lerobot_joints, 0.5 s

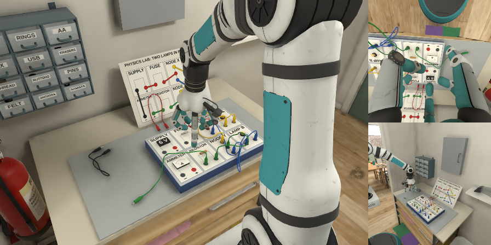R joints 15 13 115 0 51 -56, 506 -115 256, 0 0 -100, 75 66 0, 36, tips 0 -26 133, 60 -20 155, 16 21 133, -15 21 132, -51 -17 153. Torso joints 729. Base. Camera -35 255 811, 66 -41 -63, -52 -85 1
{"j1.pos": 14.5, "j2.pos": 13.3, "j3.pos": 115.3, "j4.pos": -0.1, "j5.pos": 51.4, "j6.pos": -55.9, "grip.pos": 23, "thumb_x.pos": 0.0, "thumb_y.pos": -25.9, "thumb_z.pos": 133.0, "index_x.pos": 60.2, "index_y.pos": -19.8, "index_z.pos": 154.9, "middle_x.pos": 15.6, "middle_y.pos": 21.1, "middle_z.pos": 132.9, "ring_x.pos": -15.0, "ring_y.pos": 20.6, "ring_z.pos": 132.5, "little_x.pos": -51.2, "little_y.pos": -16.6, "little_z.pos": 152.7, "t1.pos": 728.6, "forward.pos": 0.0, "left.pos": 0.0, "turn_left.pos": 0.0}

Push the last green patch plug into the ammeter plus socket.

{"j1.pos": 6.8, "j2.pos": 12.8, "j3.pos": 116.1, "j4.pos": 3.3, "j5.pos": 52.4, "j6.pos": -31.6, "grip.pos": 23, "thumb_x.pos": 0.0, "thumb_y.pos": -26.0, "thumb_z.pos": 133.4, "index_x.pos": 48.4, "index_y.pos": -15.6, "index_z.pos": 153.9, "middle_x.pos": 15.7, "middle_y.pos": 21.2, "middle_z.pos": 132.8, "ring_x.pos": -15.8, "ring_y.pos": 21.0, "ring_z.pos": 132.7, "little_x.pos": -35.3, "little_y.pos": -11.6, "little_z.pos": 148.1, "t1.pos": 728.6, "forward.pos": -0.1, "left.pos": 0.0, "turn_left.pos": 0.0}
